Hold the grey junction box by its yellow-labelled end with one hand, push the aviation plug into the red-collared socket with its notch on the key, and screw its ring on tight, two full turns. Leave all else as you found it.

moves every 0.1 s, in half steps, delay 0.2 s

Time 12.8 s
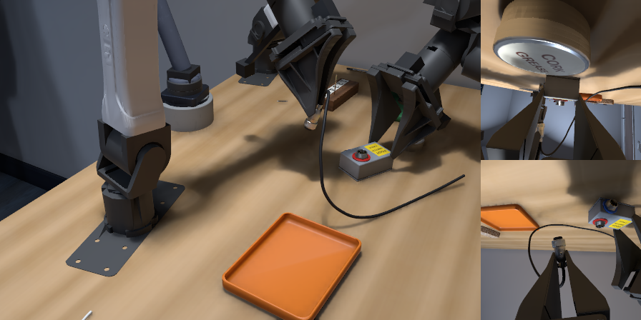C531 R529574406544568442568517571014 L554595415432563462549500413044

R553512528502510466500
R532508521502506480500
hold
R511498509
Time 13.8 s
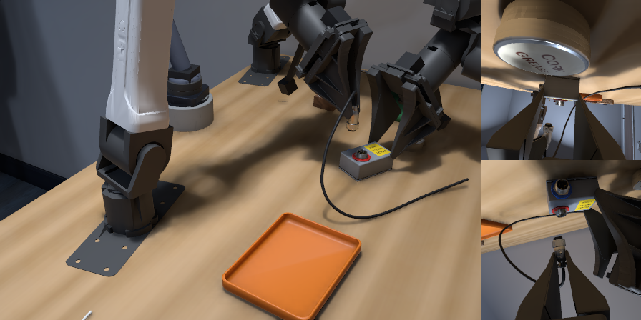C531 R540577409554557437576499565014 L554595415432563462549500413044

R515530490
R515530492500504504500
R511530493
R509530495
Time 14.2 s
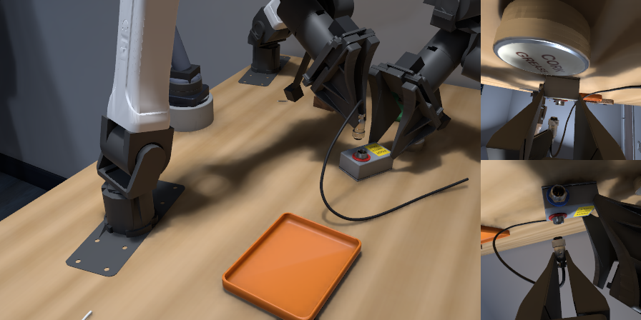C531 R543581408552557437577499563014 L554595415432563462549500413044

R506526497
R502522496
R498518496
hold
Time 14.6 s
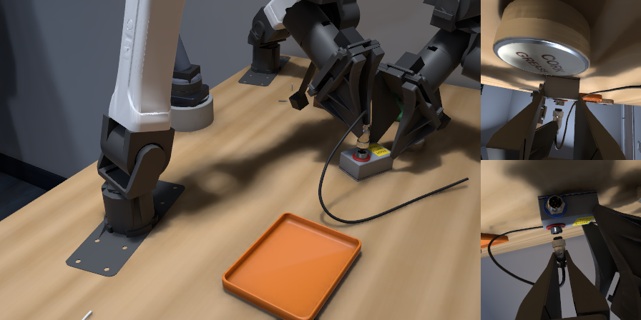C531 R544584407552557437578499563014 L554595415432563462549500413044

hold
R502508498502502502500
R504508500504504502500
R504512500
R504514500
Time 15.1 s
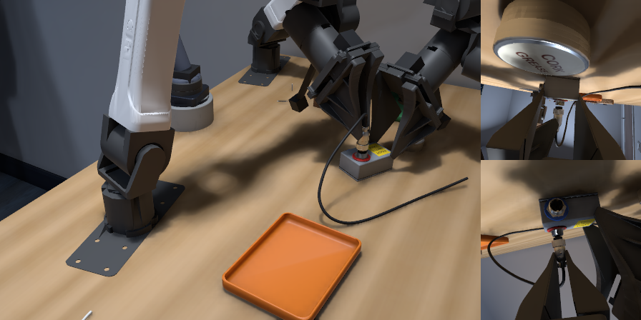C531 R544585407551558437578500562014 L554595415432563462549500413044

R500518500502502502500
R496526500502502504500
R492530495501504508500
R491536493
R495538510507502507500
R496536522514502505500
